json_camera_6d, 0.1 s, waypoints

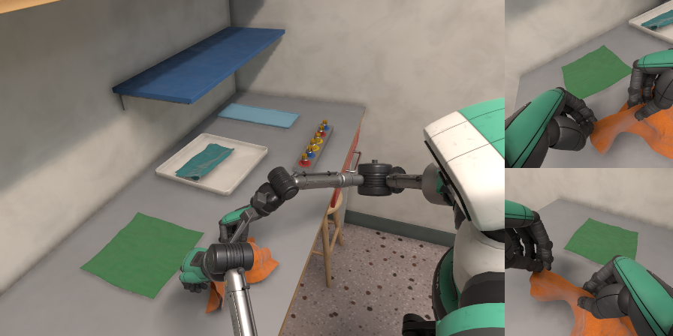R -52 213 883, -11 98 14, -93 -15 34, 0, tips 18 38 126, 21 53 126, 4 50 125, -13 48 122, -28 50 109. L -90 243 802, 17 64 75, 89 23 -40, 0, tips 15 -52 119, 22 -59 125, 4 -56 125, -12 -52 122, -28 -54 109. Base. Camera 760, -5 -83 -56
{"right": {"position": [-0.052, 0.213, 0.883], "rotation": [-0.358, 0.094, -0.929, -0.927, -0.152, 0.342], "gripper": 0.000, "thumb": [0.018, 0.038, 0.126], "index": [0.021, 0.053, 0.126], "middle": [0.004, 0.050, 0.125], "ring": [-0.013, 0.048, 0.122], "little": [-0.028, 0.050, 0.109]}, "left": {"position": [-0.090, 0.243, 0.802], "rotation": [0.430, -0.731, 0.530, 0.886, 0.231, -0.401], "gripper": 0.000, "thumb": [0.015, -0.052, 0.119], "index": [0.022, -0.059, 0.125], "middle": [0.004, -0.056, 0.125], "ring": [-0.012, -0.052, 0.122], "little": [-0.028, -0.054, 0.109]}, "base": [0.000, 0.000, 0.000]}

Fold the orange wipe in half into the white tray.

{"right": {"position": [-0.050, 0.215, 0.891], "rotation": [-0.359, 0.095, -0.928, -0.927, -0.152, 0.343], "gripper": 0.004, "thumb": [0.015, 0.038, 0.125], "index": [0.021, 0.056, 0.126], "middle": [0.004, 0.056, 0.126], "ring": [-0.013, 0.056, 0.122], "little": [-0.028, 0.057, 0.109]}, "left": {"position": [-0.092, 0.243, 0.800], "rotation": [0.426, -0.738, 0.523, 0.887, 0.228, -0.401], "gripper": 0.000, "thumb": [0.022, -0.086, 0.092], "index": [0.019, -0.030, 0.111], "middle": [0.005, -0.042, 0.118], "ring": [-0.012, -0.052, 0.122], "little": [-0.028, -0.055, 0.109]}, "base": [0.000, 0.000, 0.000]}
